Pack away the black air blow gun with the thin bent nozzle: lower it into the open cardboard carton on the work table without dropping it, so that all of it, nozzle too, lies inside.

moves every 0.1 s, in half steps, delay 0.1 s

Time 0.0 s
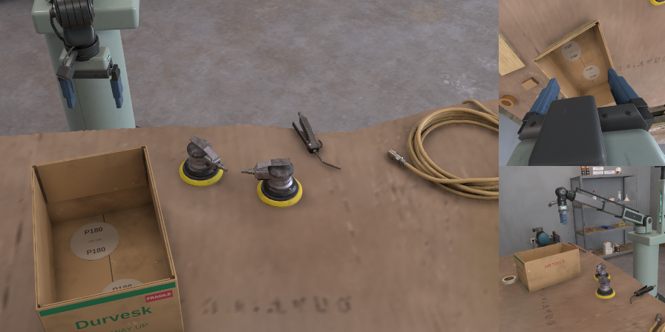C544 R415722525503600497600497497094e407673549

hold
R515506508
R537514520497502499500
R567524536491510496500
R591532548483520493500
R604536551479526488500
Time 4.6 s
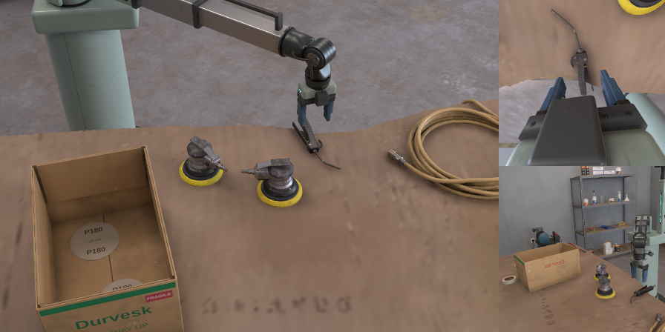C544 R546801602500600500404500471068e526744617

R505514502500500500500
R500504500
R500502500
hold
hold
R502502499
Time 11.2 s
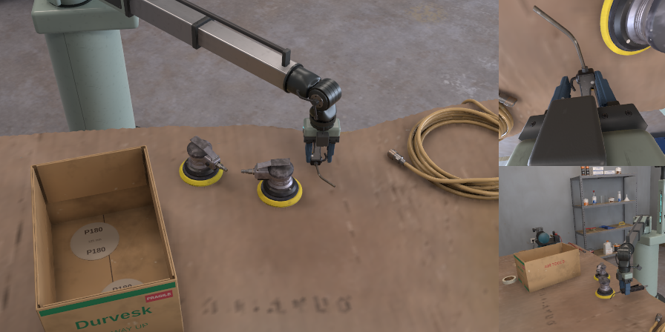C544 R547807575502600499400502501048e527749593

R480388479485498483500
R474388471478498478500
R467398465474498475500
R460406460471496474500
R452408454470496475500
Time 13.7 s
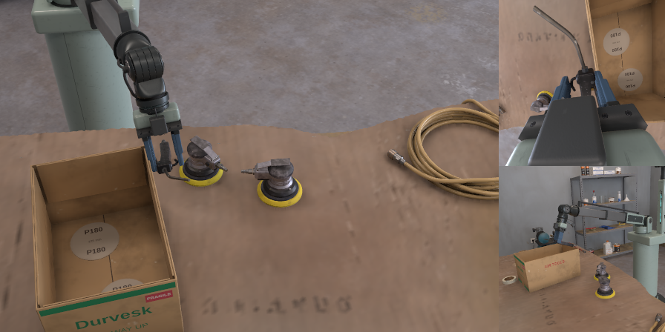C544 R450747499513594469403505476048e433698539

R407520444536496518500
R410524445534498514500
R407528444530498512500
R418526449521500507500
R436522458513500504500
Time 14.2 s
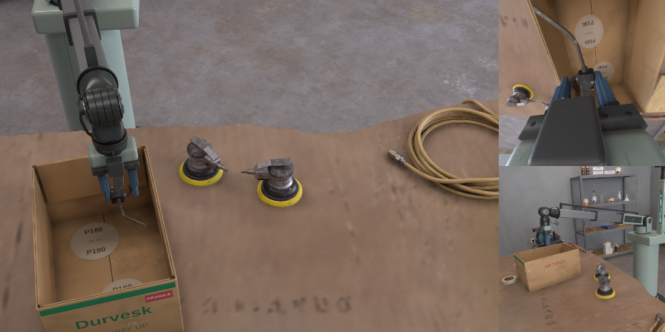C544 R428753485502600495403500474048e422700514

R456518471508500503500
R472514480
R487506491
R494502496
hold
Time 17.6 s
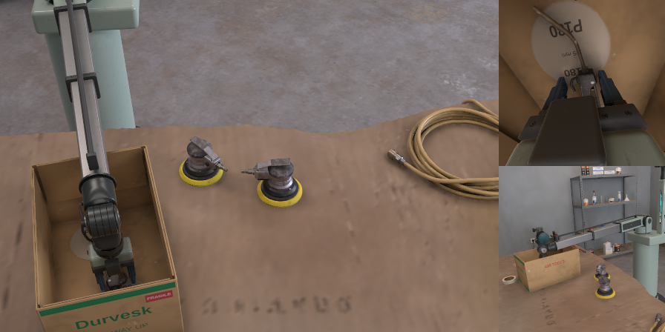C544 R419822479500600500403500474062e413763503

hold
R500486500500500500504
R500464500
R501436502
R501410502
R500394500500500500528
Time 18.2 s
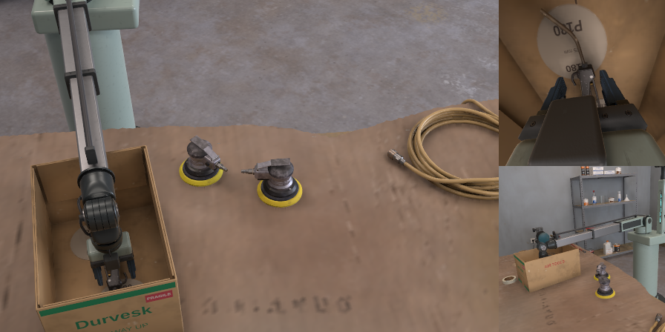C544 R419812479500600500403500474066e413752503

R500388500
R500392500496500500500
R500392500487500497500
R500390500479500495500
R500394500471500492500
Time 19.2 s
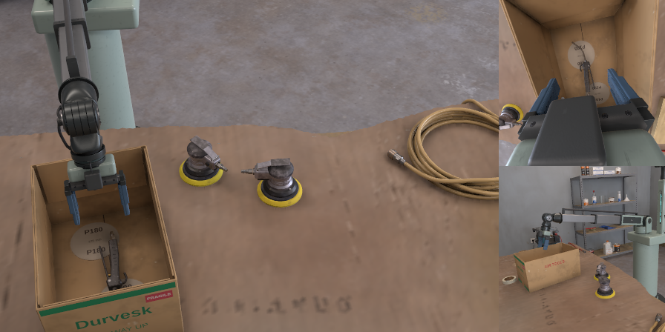C544 R419759479509594466403500474094e408710522

R496426515471500492500
R497450513481500494500
R497476508
R500496500498500501500
hold
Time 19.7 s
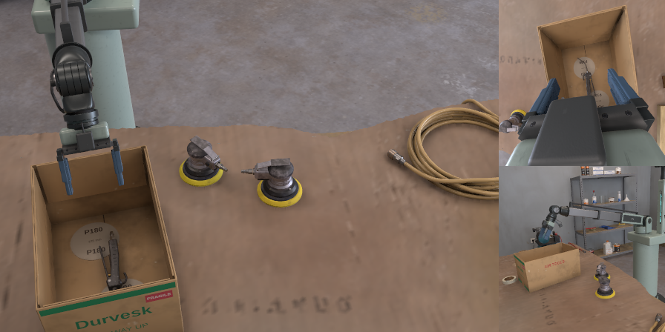C544 R419743482514584448403500474094e404700536

hold
hold
hold
hold
hold
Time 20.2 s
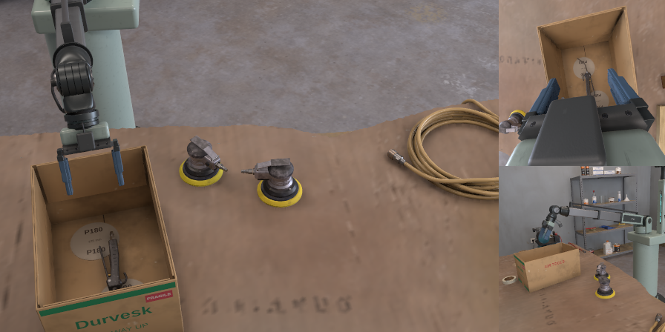C544 R419743482514584448403500474094e405700536

hold
hold
hold
hold
hold
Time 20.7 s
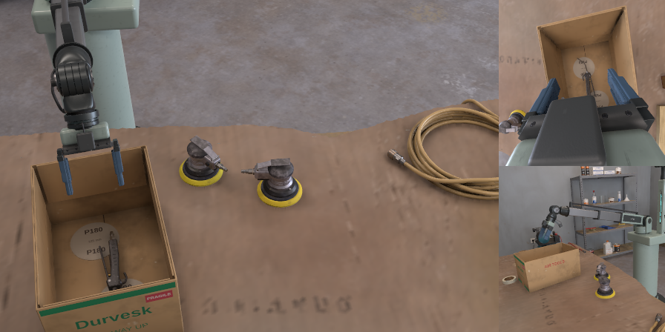C544 R419743482513584448403500474094e405701536

done
